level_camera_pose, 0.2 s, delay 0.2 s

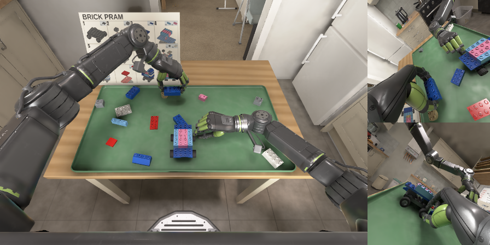R 53 556 328, -70 71 0, -71 -70 1, 4, tips 15 33 124, 16 60 125, 6 44 74, -10 40 66, -21 39 60. L -43 474 486, -1 100 0, -100 -1 -3, 57, tips 15 -9 124, 24 -82 125, 6 -82 125, -10 -41 58, -21 -40 53. Base. Head 0 55. Camera 594, 0 82 57, 100 0 0
R513639332430571500429430501004t500500500i500500500m500500500r500500500l500500500 L489618372499600500400499497057t500500500i500500500m500500500r500500500l500500500 B500500500 E500500

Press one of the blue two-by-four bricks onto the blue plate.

R513641332430572500428430501004t500501500 L493617346500600499400500498043t502464492i499518497m499519495r499499498l500499498 E501500
